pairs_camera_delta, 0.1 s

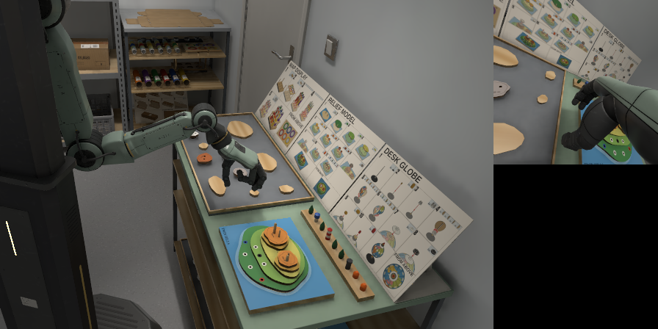R -17 59 1372, -8 84 54, 100 9 2, 68, tips 19 12 149, 31 99 150, 8 99 150, -13 49 80. Base. Camera 904, 8 -84 -54

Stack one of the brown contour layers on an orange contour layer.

position x=-23 y=-23 z=+42 rotation rx=+0.1 ry=+2.7 rz=+2.4 thumb thumb_x=+0 thumb_y=+0 thumb_z=+0 index index_x=+0 index_y=+0 index_z=+0 ring ring_x=+0 ring_y=+0 ring_z=+0 | base forward=+0 left=+0 turn_left=+0.0
